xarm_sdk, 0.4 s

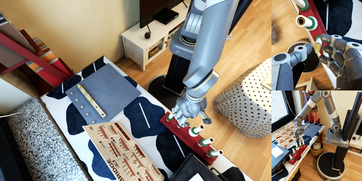R 506 185 228, 4 20 -98, 76 -64 -10, 28, tips 0 -24 175, 30 17 176, 0 28 178, -30 18 176. Base. Camera 792 99 831, -39 -30 -87, -55 83 -4
arm.set_servo_cartesian([505.8, 184.5, 227.7, -174.2, -10.3, 48.9])
arm.set_gripper_position(157)
arm.move_thumb(0.0, -23.6, 175.1)
arm.move_index(30.3, 17.1, 175.7)
arm.move_middle(0.0, 27.9, 178.2)
arm.move_ring(-30.3, 17.5, 175.6)
base.move(0.0, 0.0, 0.0)

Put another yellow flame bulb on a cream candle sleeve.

arm.set_servo_cartesian([508.3, 177.2, 266.5, -174.3, -9.6, 55.0])
arm.set_gripper_position(165)
arm.move_thumb(0.0, -27.6, 176.1)
arm.move_index(30.3, 23.8, 177.5)
arm.move_middle(0.0, 25.4, 178.2)
arm.move_ring(-30.3, 24.5, 177.6)
base.move(0.1, 0.0, 0.0)
